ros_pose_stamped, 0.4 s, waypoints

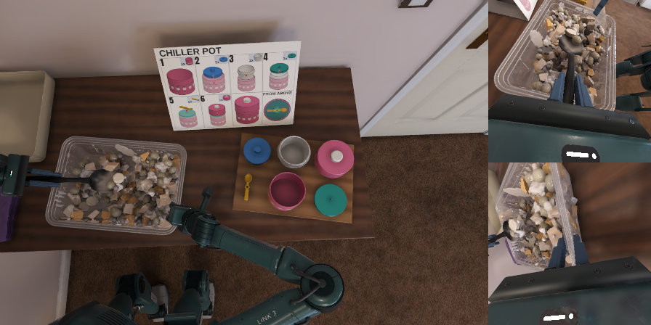R 397 -164 948, 41 49 -77, -11 -81 -58, 16. L 490 179 1002, -5 -80 -60, -100 5 0, 19. Base. Camera 263 -361 1904, 26 -1 -97, -6 -100 0
right_pose: {position: {x: 0.3966, y: -0.1636, z: 0.9478}, orientation: {x: -0.933, y: 0.116, z: -0.183, w: 0.287}}
right_gripper: {position: 0.0164}
left_pose: {position: {x: 0.4895, y: 0.1789, z: 1.0016}, orientation: {x: 0.615, y: -0.649, z: 0.307, w: 0.327}}
left_gripper: {position: 0.0188}
base: {forward: 0.0000, left: 0.0000, turn_left: 0.000}

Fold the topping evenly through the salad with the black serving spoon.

right_pose: {position: {x: 0.3962, y: -0.1630, z: 0.9485}, orientation: {x: -0.934, y: 0.111, z: -0.185, w: 0.286}}
right_gripper: {position: 0.0000}
left_pose: {position: {x: 0.5232, y: 0.1466, z: 1.0484}, orientation: {x: 0.519, y: -0.794, z: 0.291, w: 0.123}}
left_gripper: {position: 0.0093}
base: {forward: 0.0000, left: 0.0001, turn_left: 0.000}
